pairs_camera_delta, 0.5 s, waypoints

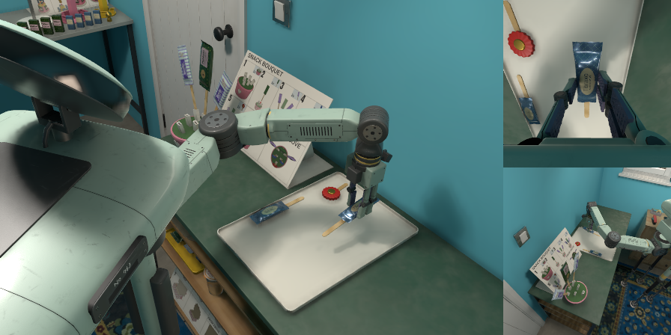R 277 97 1214, 0 79 61, 58 50 -64, 35. Base. Camera 923, 0 -79 -61

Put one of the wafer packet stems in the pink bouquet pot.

position x=-158 y=-116 z=+23 rotation rx=+14.5 ry=+12.5 rz=-16.1 grip=-35 | base forward=+0 left=+0 turn_left=+0.0
